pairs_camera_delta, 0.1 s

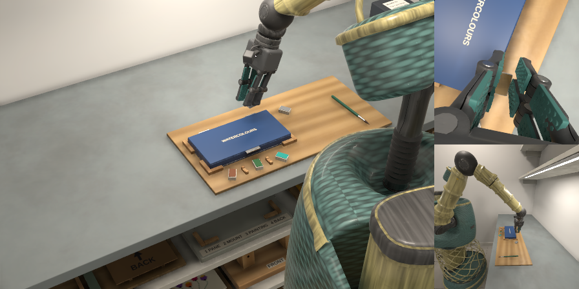R 83 -124 1675, -27 85 46, -58 -52 62, 18. Camera 1827, -1 -77 -64

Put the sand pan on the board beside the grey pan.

position x=+21 y=+3 z=-3 rotation rx=-0.1 ry=-6.9 rz=-5.8 grip=-8
